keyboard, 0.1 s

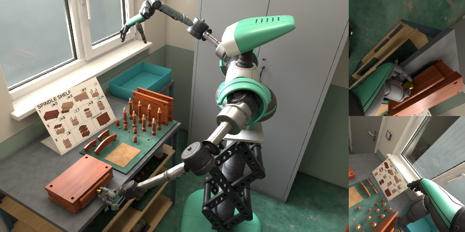R -188 541 1450, 0 100 0, -99 0 14, 96, tips 15 -12 123, 21 106 124, 4 106 125, -13 107 122, -28 104 102. L -299 1063 909, -86 7 51, -6 -100 3, 5, tips 7 -33 124, 25 -61 126, 6 -45 78, -10 -40 69, -21 -39 62. Base. Camera 1112, 2 57 82, 100 -3 0

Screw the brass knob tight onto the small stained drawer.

L> x4 thumb -1 -2 1
